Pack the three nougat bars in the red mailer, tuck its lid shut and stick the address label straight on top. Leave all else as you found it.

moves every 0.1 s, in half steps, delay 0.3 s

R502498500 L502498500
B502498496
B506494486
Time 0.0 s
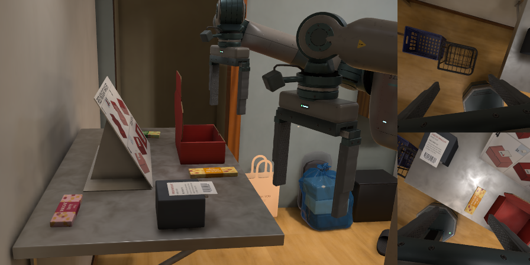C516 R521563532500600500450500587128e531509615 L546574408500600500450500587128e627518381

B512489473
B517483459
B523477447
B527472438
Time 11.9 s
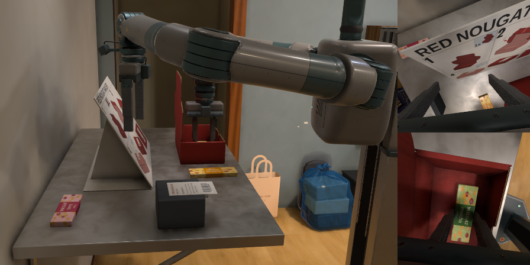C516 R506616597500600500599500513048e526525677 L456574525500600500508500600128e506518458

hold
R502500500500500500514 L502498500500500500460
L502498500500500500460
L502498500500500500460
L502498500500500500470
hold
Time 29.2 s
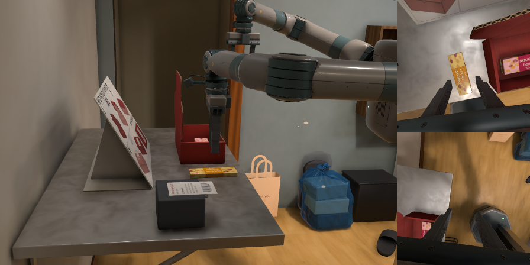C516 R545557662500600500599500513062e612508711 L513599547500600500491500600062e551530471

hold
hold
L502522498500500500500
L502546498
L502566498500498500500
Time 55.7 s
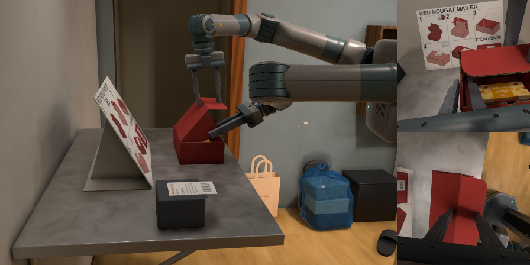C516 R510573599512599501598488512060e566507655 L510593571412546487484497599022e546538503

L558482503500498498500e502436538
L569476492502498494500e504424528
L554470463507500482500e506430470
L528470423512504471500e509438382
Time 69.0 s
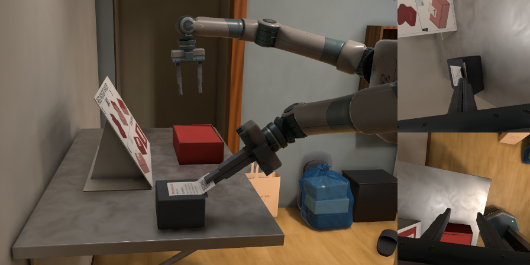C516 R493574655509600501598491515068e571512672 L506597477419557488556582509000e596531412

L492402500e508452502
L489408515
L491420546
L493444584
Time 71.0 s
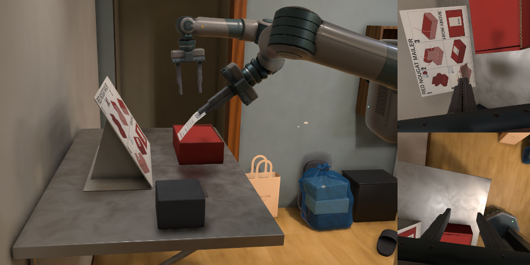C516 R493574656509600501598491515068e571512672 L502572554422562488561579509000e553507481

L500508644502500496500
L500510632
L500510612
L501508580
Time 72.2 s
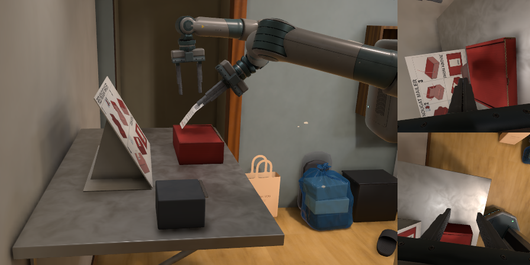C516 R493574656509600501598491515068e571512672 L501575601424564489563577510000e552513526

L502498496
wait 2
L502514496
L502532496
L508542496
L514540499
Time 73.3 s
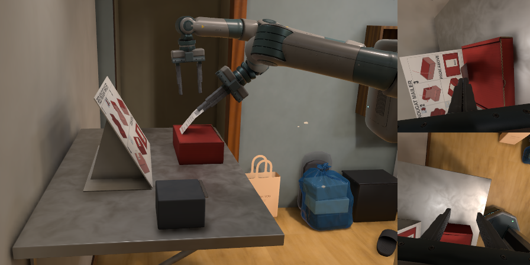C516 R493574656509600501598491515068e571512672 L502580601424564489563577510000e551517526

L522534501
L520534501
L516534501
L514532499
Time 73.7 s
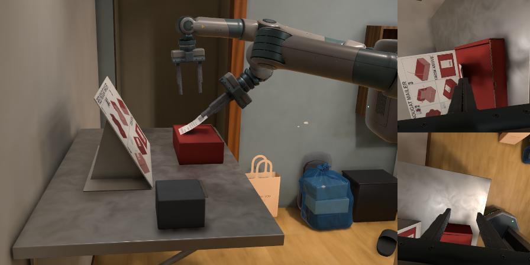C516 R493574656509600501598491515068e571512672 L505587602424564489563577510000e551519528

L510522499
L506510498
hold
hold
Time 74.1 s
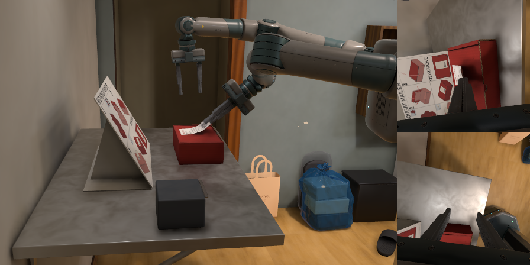C516 R493574656509600501598491515068e571512672 L508593602424564489563577510000e551523529

L502498498
hold
L502498498500500500514
hold
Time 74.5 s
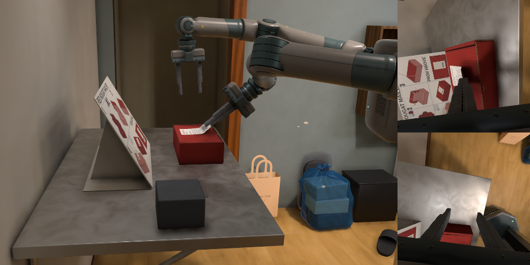C516 R493574656509600501598491515068e571512672 L508594602424564489563577510000e550524530

hold
hold
hold
hold
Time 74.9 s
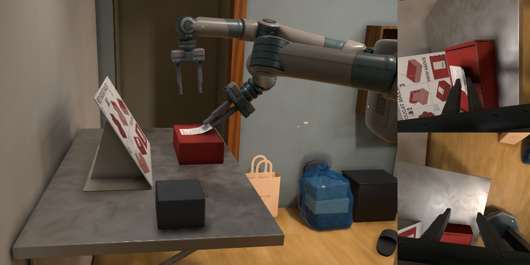C516 R493574656509600501598491515068e571512672 L509595602424564489563577509014e550524530

L508494498
L518486499
L530478502
L538472504
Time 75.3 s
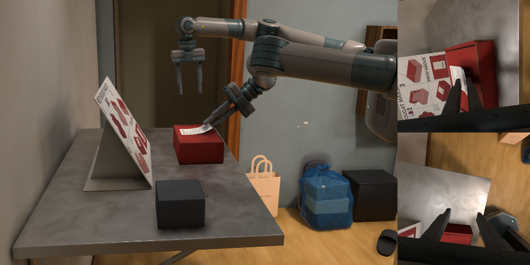C516 R493574656509600501598491515068e571512672 L509595602424564489563577509014e550524530

L540470504
L538472504
L532478502
hold
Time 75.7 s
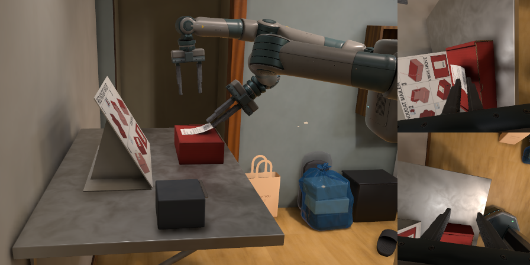C516 R493574656509600501598491515068e571512672 L512592603424564489563577509014e551523530

L510492499
hold
hold
hold
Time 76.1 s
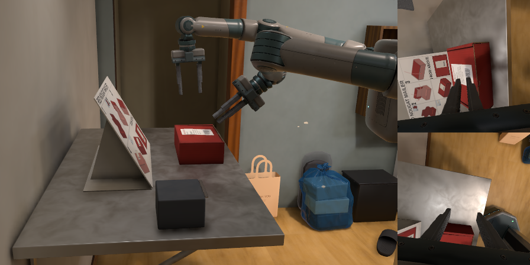C516 R493574656509600501598491515068e571512672 L517588603424564489563577509014e551520532

L486512493500502500496e496508492
L473528490e495514488
L461542486500504500497
L461544488502504500497
L473540488
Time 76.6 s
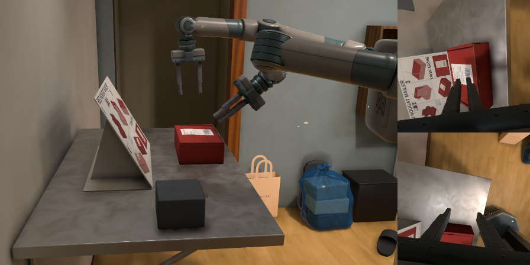C516 R493574656509600501598491515068e571512672 L517588603424564489563577509013e552520532

L486532493500502500497
L498520498
L502508500500500500500
L502492500
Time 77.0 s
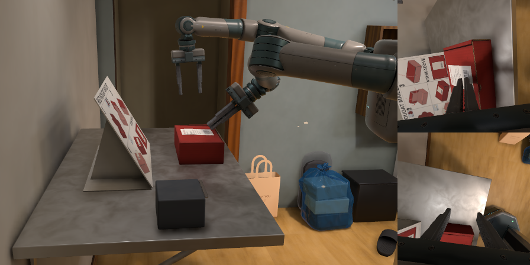C516 R493574656509600501598491515068e571512672 L511596602424564490564577508005e550524529

L498484498
L478482495
L456488492
L458502492
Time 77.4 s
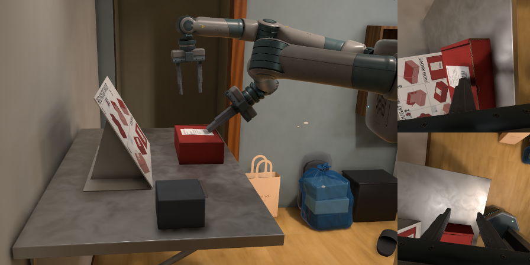C516 R493574656509600501598491515068e571512672 L510598601424564490563577508000e550526529

L476514495
L494514498
L500506498
L502492498
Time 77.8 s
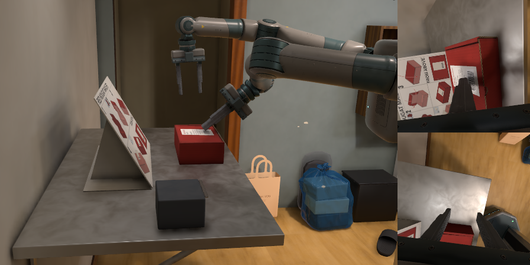C516 R493574656509600501598491515068e571512672 L505596601424564490564577508000e550525527

L498484498
L482482495e500488496
L466488492
L468502492
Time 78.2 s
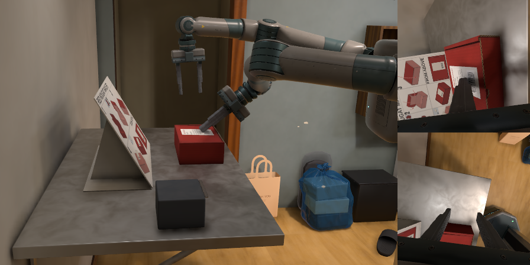C516 R493574656509600501598491515068e571512672 L504598601424564490563577508000e550526527

L480514495
L494514498
L500506498
L502492498
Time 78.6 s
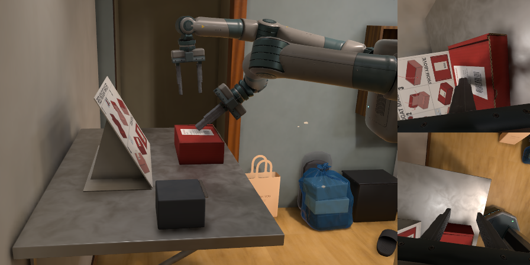C516 R493574656509600501598491515068e571512672 L499596600424564490564577508000e549525526

L500484498
L482482497
L466488494
L468502492
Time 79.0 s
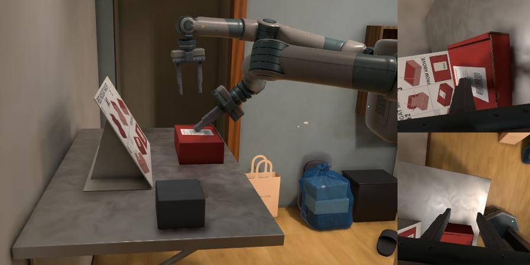C516 R493574656509600501598491515068e571512672 L498597600424564490563577508000e549526526

L480514495
L496514498
hold
L502492498
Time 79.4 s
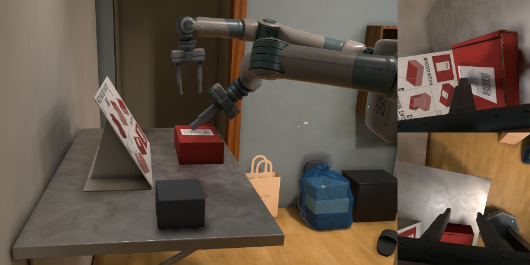C516 R493574656509600501598491515068e571512672 L494596599424564490564577508000e549526525

L500484498
L482482495
L464486492e500496498
L464502492
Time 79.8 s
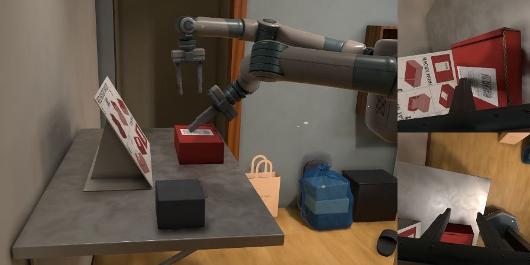C516 R493574656509600501598491515068e571512672 L493597599424564490563577508000e549527525

L480514495
L494514498
hold
L502492498
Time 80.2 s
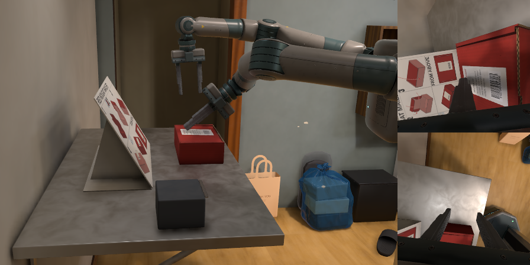C516 R493574656509600501598491515068e571512672 L489596599424564490564577508000e549526525

L502484498
L502482498
hold
hold
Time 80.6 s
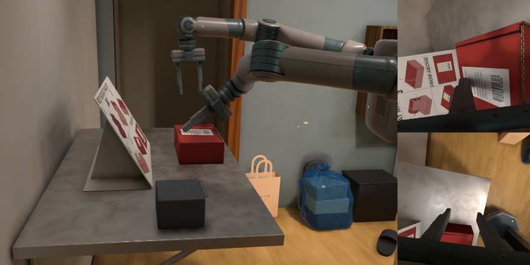C516 R493574656509600501598491515068e571512672 L488597599424564490564577508000e549527525

hold
hold
L504476492500500500540
L509454482500500500540
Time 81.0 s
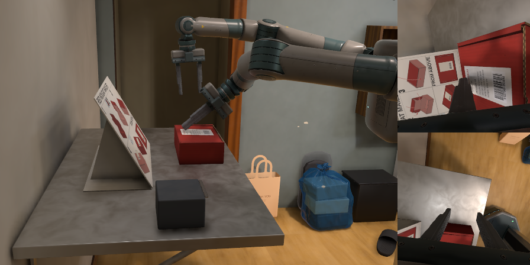C516 R493574656509600501598491515068e571512672 L488595599424564490564577508000e549526524

L521434453500500500540
L535430422500500500526e497446420
L544432400e500438402
L546432390
L548434391
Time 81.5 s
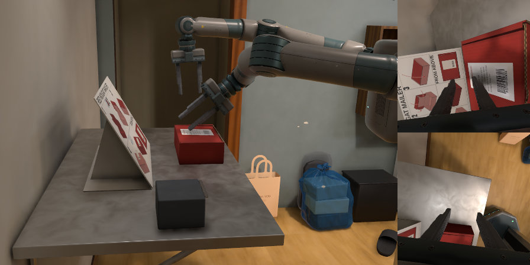C516 R493574656509600501598491515068e571512672 L489590596424564490564577508043e549522521

L548436393
L543444406
L535454422
L523472451
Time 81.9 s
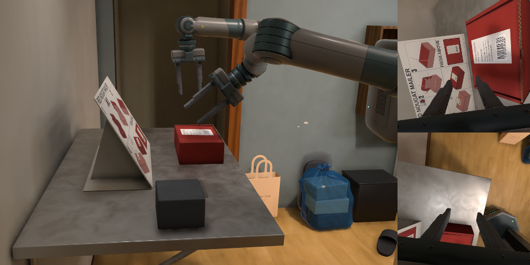C516 R493574656509600501598491515068e571512672 L496579579424564491563577508060e549512504

hold
L504496492
hold
hold
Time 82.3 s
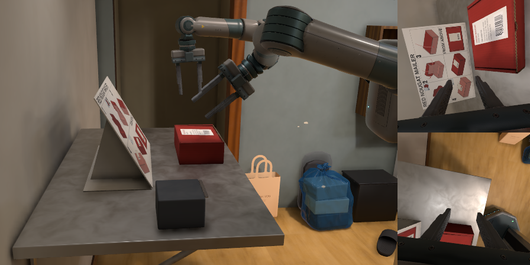C516 R493574656509600501598491515068e571512672 L502571567424564491564577508060e551506490

hold
hold
hold
hold
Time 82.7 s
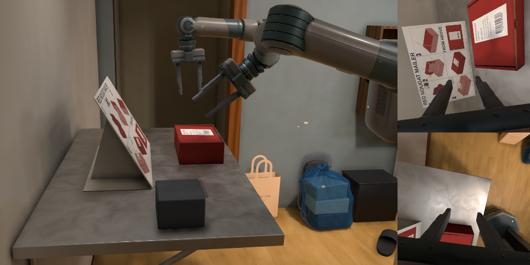C516 R493574656509600501598491515068e571512672 L502570565424564491564577508060e552506489

hold
hold
hold
hold
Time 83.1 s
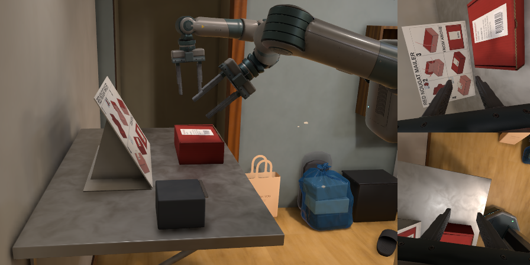C516 R493574656509600501598491515068e571512672 L502570565424564490564577508060e552506489

hold
hold
hold
hold
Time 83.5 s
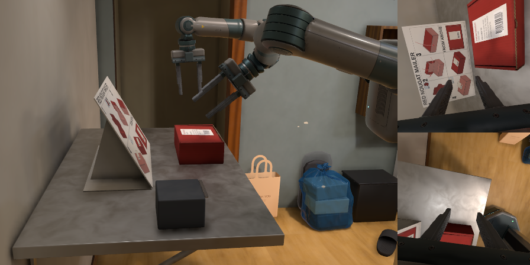C516 R493574656509600501598491515068e571512672 L502570565424564490564577508060e552506489

done
